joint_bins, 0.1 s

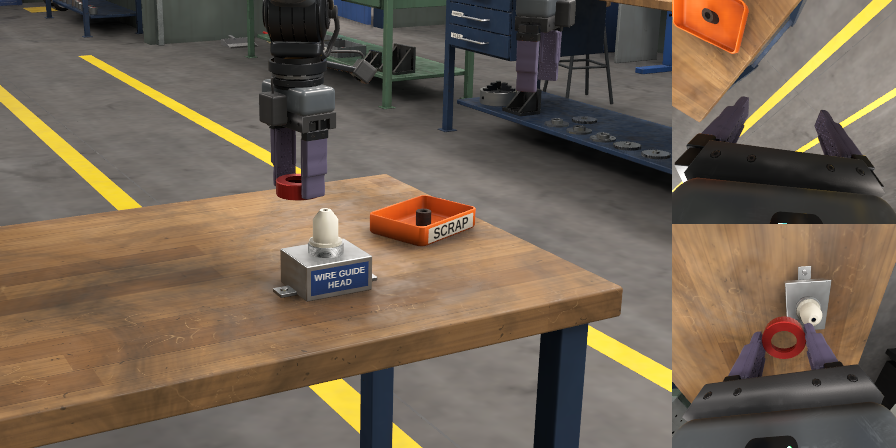R joints 20 58 -67 99 -51 -36 -132, 285 -326 126, 0 0 -100, 88 -47 0, 55. L joints 7 -3 -19 86 -2 -94 21, 453 98 202, 0 0 -100, 0 100 0, 94. Torso joints 786. Base. Camera 922 -1458 491, -44 85 -31, 89 46 0

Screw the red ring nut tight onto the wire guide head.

133 125 127 121 126 132 117 122 128 128 128 128 128 128 128 255 128 128 128 128
